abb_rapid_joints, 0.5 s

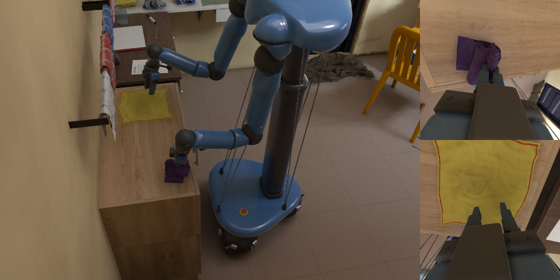R joints 9 11 107 4 -106 -28, 524 -273 883, 21 3 -98, 34 -94 4, 45. L joints 15 1 114 22 -111 -15, 441 232 860, 12 -33 -94, -16 -94 31, 12. Torso joints 671. Base. Camera 518 1367 2124, -13 -70 -71, -98 18 1
T_ROB_R: MoveAbsJ [9.3,11.0,106.9,3.9,-106.3,-27.6], vmax, fine, tool0;
T_ROB_R: g_MoveTo 44.9;
T_ROB_L: MoveAbsJ [15.2,0.5,113.7,22.1,-110.8,-14.6], vmax, fine, tool0;
T_ROB_L: g_MoveTo 11.7;
Set_torso [670.6];
Set_base [0.0,0.0,0.0];

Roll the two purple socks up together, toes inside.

T_ROB_L: MoveAbsJ [22.2,2.2,109.1,34.1,-112.4,-17.2], vmax, fine, tool0;
T_ROB_L: g_MoveTo 6.6;
Set_base [0.1,-0.1,0.0];
